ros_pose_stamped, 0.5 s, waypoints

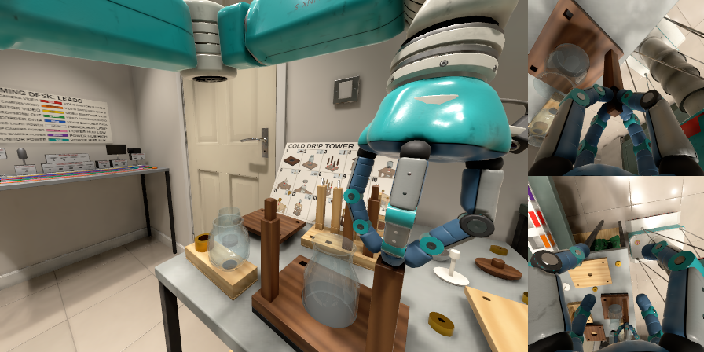R 312 -320 328, 1 1 -100, -57 82 0, 78, tips 0 -46 123, 45 0 123, 0 46 123, -46 0 123. L 331 41 173, -14 8 -99, -13 -99 -6, 10, tips 0 10 123, 13 0 123, 0 -13 123, -10 0 123. Base. Head 35 10. Camera 154 53 258, 81 57 -18, 57 -82 0
right_pose: {position: {x: 0.3118, y: -0.3203, z: 0.3284}, orientation: {x: -0.301, y: 0.954, z: 0.002, w: 0.004}}
right_gripper: {position: 0.0778}
right_thumb: {thumb_x: 0.0000, thumb_y: -0.0456, thumb_z: 0.1230}
right_index: {index_x: 0.0448, index_y: 0.0000, index_z: 0.1226}
right_middle: {middle_x: 0.0000, middle_y: 0.0455, middle_z: 0.1231}
right_ring: {ring_x: -0.0457, ring_y: 0.0000, ring_z: 0.1228}
left_pose: {position: {x: 0.3307, y: 0.0409, z: 0.1734}, orientation: {x: -0.995, y: 0.062, z: 0.070, w: 0.034}}
left_gripper: {position: 0.0101}
left_thumb: {thumb_x: 0.0000, thumb_y: 0.0105, thumb_z: 0.1233}
left_index: {index_x: 0.0134, index_y: 0.0000, index_z: 0.1226}
left_middle: {middle_x: 0.0000, middle_y: -0.0130, middle_z: 0.1235}
left_ring: {ring_x: -0.0104, ring_y: 0.0000, ring_z: 0.1232}
base: {forward: 0.0000, left: 0.0000, turn_left: 0.000}
head: {pan: 0.613, tilt: 0.176}

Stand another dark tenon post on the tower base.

right_gripper: {position: 0.0783}
right_thumb: {thumb_x: 0.0000, thumb_y: -0.0461, thumb_z: 0.1229}
right_index: {index_x: 0.0450, index_y: 0.0000, index_z: 0.1225}
right_middle: {middle_x: 0.0000, middle_y: 0.0459, middle_z: 0.1231}
right_ring: {ring_x: -0.0460, ring_y: 0.0000, ring_z: 0.1228}
left_pose: {position: {x: 0.3302, y: 0.0411, z: 0.1720}, orientation: {x: -0.995, y: 0.062, z: 0.070, w: 0.034}}
left_gripper: {position: 0.0247}
left_thumb: {thumb_x: 0.0000, thumb_y: 0.0187, thumb_z: 0.1227}
left_index: {index_x: 0.0194, index_y: 0.0000, index_z: 0.1231}
left_middle: {middle_x: 0.0000, middle_y: -0.0202, middle_z: 0.1233}
left_ring: {ring_x: -0.0196, ring_y: 0.0000, ring_z: 0.1231}
base: {forward: 0.0001, left: 0.0000, turn_left: 0.000}
